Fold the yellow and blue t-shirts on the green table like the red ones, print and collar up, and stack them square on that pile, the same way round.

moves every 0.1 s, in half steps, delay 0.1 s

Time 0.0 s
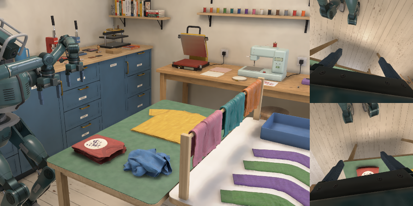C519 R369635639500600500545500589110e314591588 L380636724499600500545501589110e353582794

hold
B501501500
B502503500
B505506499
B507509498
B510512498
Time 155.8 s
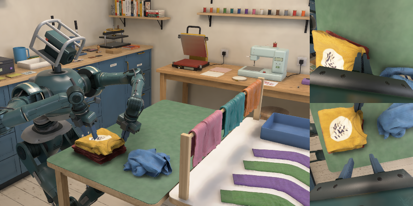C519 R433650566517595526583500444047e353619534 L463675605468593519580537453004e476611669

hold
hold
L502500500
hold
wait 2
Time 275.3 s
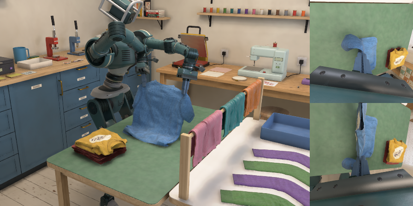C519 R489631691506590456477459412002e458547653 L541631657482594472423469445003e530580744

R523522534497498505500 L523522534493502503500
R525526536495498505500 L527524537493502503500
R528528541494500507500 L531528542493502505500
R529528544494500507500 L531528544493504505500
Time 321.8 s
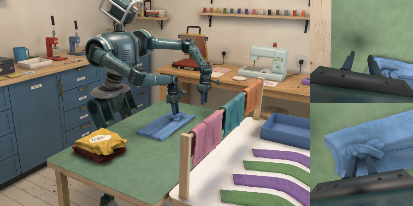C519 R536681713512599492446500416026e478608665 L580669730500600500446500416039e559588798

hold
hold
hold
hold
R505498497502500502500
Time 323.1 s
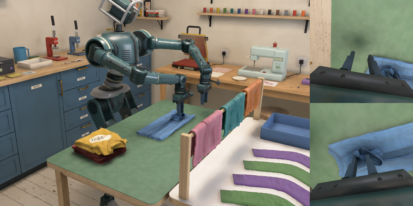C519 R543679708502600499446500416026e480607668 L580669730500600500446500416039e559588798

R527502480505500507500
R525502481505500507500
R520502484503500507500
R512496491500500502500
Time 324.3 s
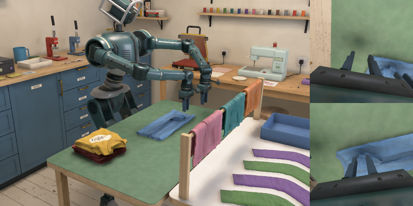C519 R549672703500600500446500416026e483603670 L580669730500600500446500416039e559588798

R493496511499500496513
R485492521495500493500
R479490528494500492500 L498500500
R478490534494500492500 L497500497
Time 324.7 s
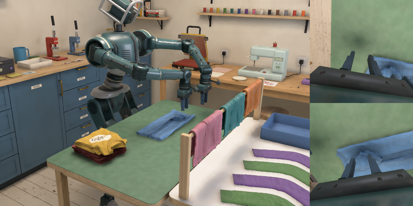C519 R547670707504600497446500416039e482602668 L580669730500600500446500416039e559588798

R478490542492500490500 L493502496
R477492548492500488500 L491502494
R476496552492500488500 L489502493
R475498556491500488500 L486502491
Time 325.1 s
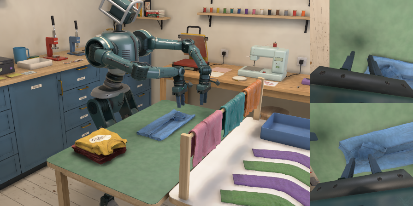C519 R542668717512599492446500416039e482602668 L578670729500600500446500416039e559588797

R477502565491500488500e519494527 L474504486
R480506571493500486500 L465506482
R482512572493500486500 L457508480
R486514562492500488500 L455508480
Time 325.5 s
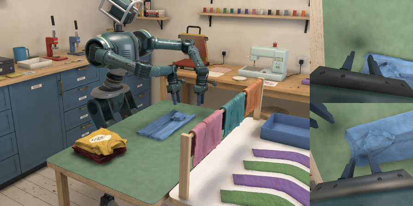C519 R537670731522597486446500416039e486602675 L571671725500600500446500416039e559588795

R493516550494500492500 L463512483
R497516530497500495500 L472514489
R500520518498500498500 L479520495e498502489
R499522512 L482522498
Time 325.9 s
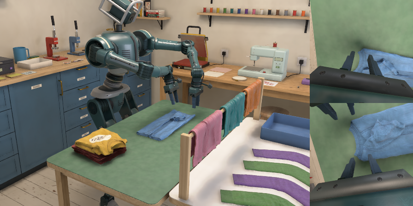C519 R536674739526595483446500416039e489604681 L564674723500600500446500416039e558589792

R500520508 L488520499
R501516504 L492520500
R500510502 L496512499
L498504500
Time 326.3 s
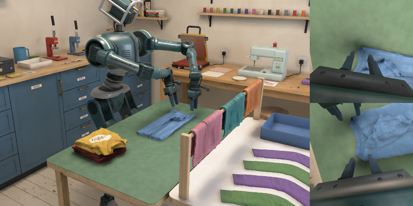C519 R536677740526595483446500416039e489606683 L562678723500600500446500416039e558591791

hold
hold
R500506500 L502506500
R500514500 L502512500
R500520500 L500518500
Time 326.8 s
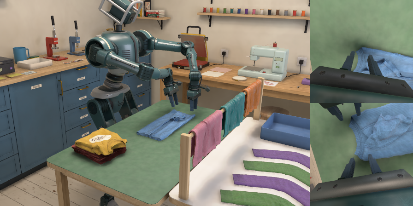C519 R536678740526595483446500416039e488607683 L563679723500600500446500416039e558592791

R500522500 L500522500
R500522500 L500526502
R500524498 L500526502
R500524498 L500524500
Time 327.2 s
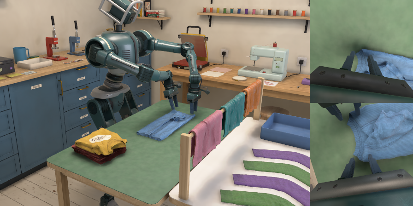C519 R536682740526595483446500416039e488609684 L563683723500600500446500416039e558595790

R500524498 L500522500
R500520500 L502518500
R500516500 L502514500
L500510500
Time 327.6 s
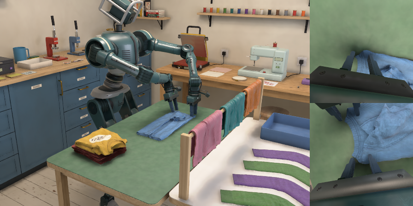C519 R536687739526595483446500416039e487612685 L563687723500600500446500416039e557597790

hold
hold
R500504500500500500490 L500504500502500500461
R500504500500500500490
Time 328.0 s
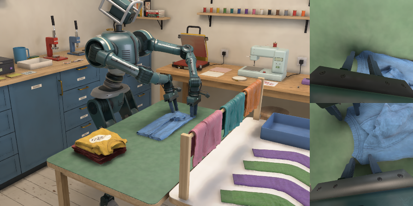C519 R536687739526595483446500416035e487612685 L563687723500600500446500416039e557597789

R500504500502500500490
R500504500502500500490
R500504500500500500490
R500504500500500500490
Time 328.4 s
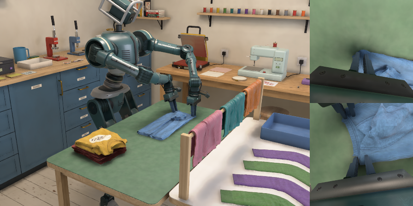C519 R536687739526595483446500416012e487612685 L563687722500600500446500416000e557597789

R500504500502500500492
R500504500502500500495
hold
hold
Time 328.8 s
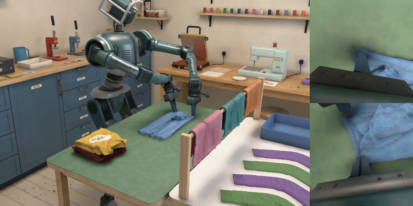C519 R536687739527595483446500416004e487612685 L563687722500600500446500416000e557597789

hold
hold
hold
hold
hold
hold
hold
hold
hold
hold
hold
hold
hold
hold
hold
L501506504500500500500
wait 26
L502494502
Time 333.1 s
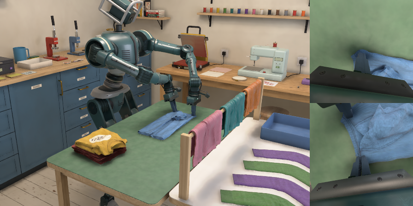C519 R536687739527595483446500416004e487612685 L563687723500600499446499416000e557597789

L500482502
L500474500
L500474500
L500484500
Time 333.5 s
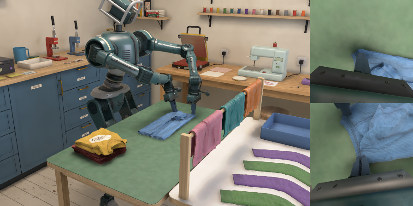C519 R536687739527595483446500416004e487612685 L563683723500600500446500416000e558595791

L500494500
hold
hold
L500502500500500500538
Le500494498
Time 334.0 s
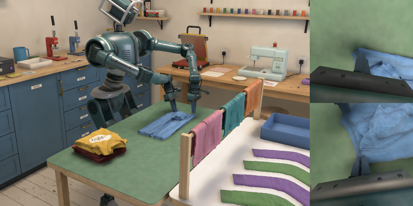C519 R536687739527595484446500416004e487612685 L563682723500600500446500416003e558594791

hold
hold
hold
hold
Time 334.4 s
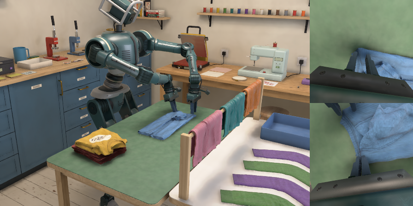C519 R536687739527595483446500416004e487612685 L563682723500600500446500416038e558594790

hold
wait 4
L500502500498500502500
L500504500495500503500
L500508500493500505500
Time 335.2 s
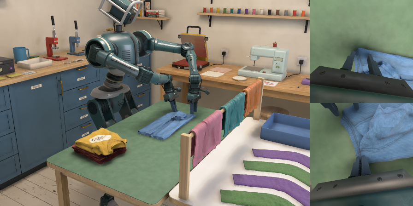C519 R536687739527595484446500416004e487612685 L563682723499600499446499416038e558594791

L498510500493500505500
L498516500
L500520500
L500520500
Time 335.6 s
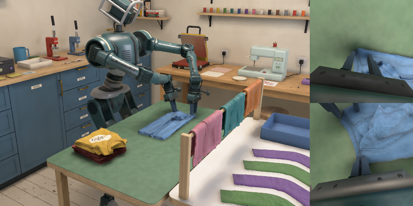C519 R536687739527595483446500416004e487612685 L562685723497600495446494416038e558596792

L500518500
L500512500
hold
hold
